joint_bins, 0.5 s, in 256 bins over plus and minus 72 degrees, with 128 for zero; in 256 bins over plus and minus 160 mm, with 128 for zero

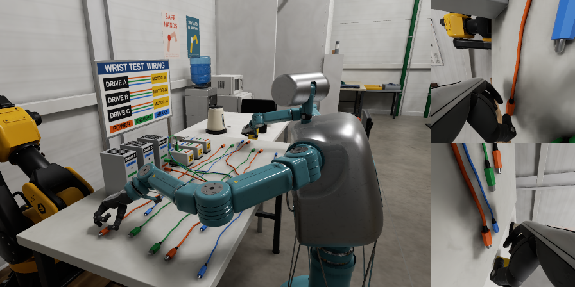R joints 132 83 -123 104 34 -72 30, 535 -609 36, -13 -69 -71, 98 -19 0, 15, tips 17 26 107, 17 68 108, 6 44 74. L joints 93 57 -78 83 29 -70 18, 680 513 19, 2 71 -70, -100 2 0, 15, tips 17 -26 107, 17 -68 108, 6 -44 75. Torso joints 141. Base. Camera 48 1043 530, 39 -87 -30, -91 -41 -2

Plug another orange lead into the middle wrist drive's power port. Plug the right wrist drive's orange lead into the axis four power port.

119 122 127 129 123 127 141 40 128 128 128 128 128 128 128 128 128 126 128 128 127 126 130 130 40 128 128 128 128 128 128 128 128 128 128 128 128 128
